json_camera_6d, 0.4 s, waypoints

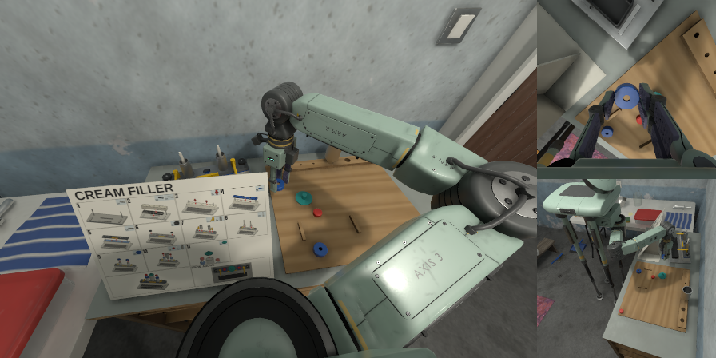R 30 8 570, 0 69 73, 55 -61 57, 39. Base. Head -7 47. Camera 1341, 0 -68 -73
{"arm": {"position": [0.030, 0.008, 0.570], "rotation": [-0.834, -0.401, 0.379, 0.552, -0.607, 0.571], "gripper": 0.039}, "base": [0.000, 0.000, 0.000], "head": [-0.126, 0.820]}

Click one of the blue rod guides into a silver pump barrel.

{"arm": {"position": [-0.084, -0.086, 0.577], "rotation": [-0.996, -0.062, 0.056, 0.084, -0.730, 0.679], "gripper": 0.000}, "base": [0.000, 0.000, 0.000], "head": [-0.124, 0.820]}
